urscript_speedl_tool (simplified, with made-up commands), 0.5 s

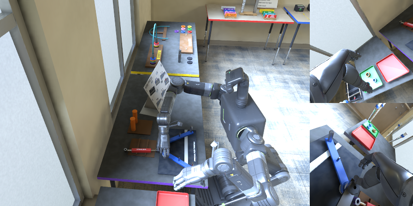R 72 1222 998, 1 100 0, 1 0 -100, 32, tips 22 26 123, 23 73 125, 6 73 124, -10 40 64, -21 40 57. L 152 941 600, 0 100 0, 99 0 -10, 96, tips 15 12 123, 21 -106 124, 4 -106 125, -13 -107 122, -28 -104 102. Base. Camera 1313, 0 63 77, 100 0 0

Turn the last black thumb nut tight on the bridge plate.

right: speedl(in_tool([0.017, -0.080, 0.001, 0.00, 0.00, 0.00]), a=5)
right: rq_move(119)
right: set_thumb([-0.009, -0.047, 0.005])
right: set_index([0.002, 0.010, 0.002])
right: set_middle([0.000, 0.011, 0.005])
right: set_ring([0.000, 0.000, 0.004])
right: set_little([-0.001, -0.001, 0.004])
left: speedl(in_tool([0.001, -0.002, 0.000, 0.00, 0.00, 0.00]), a=5)
left: rq_move(0)
left: set_thumb([0.000, 0.000, 0.000])
left: set_index([0.000, 0.000, 0.000])
left: set_middle([0.000, 0.000, 0.000])
left: set_ring([0.000, 0.000, 0.000])
left: set_little([0.000, 0.000, 0.000])
set_base([0.001, 0.000, 0.000])
